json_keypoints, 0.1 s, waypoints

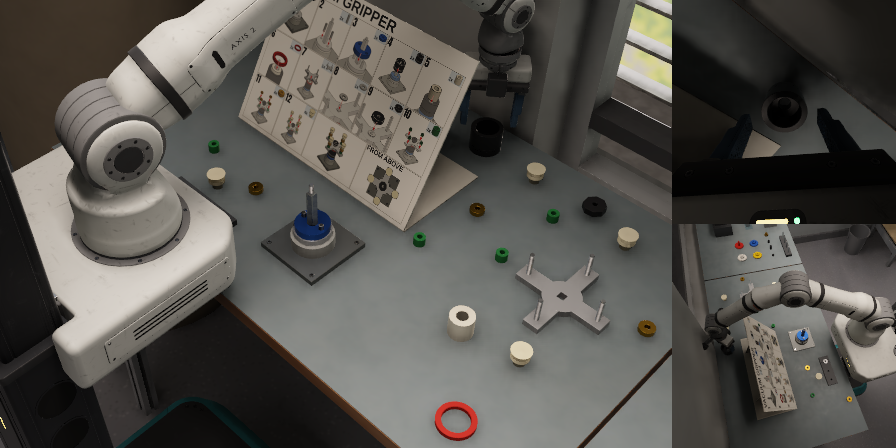R 703 -151 68, -1 1 -100, 63 -78 -1, 76. Base. Camera -382 -833 1068, 50 49 -71, 70 -72 0
{"arm": {"points": [704.7, -151.9, 188.3, 673.2, -114.0, 68.8, 733.7, -188.5, 67.7]}, "base": [0.0, 0.0, 0.000]}

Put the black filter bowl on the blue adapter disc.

{"arm": {"points": [706.6, -150.5, 164.8, 674.3, -113.4, 45.3, 734.8, -187.9, 44.4]}, "base": [-0.3, 0.0, 0.000]}
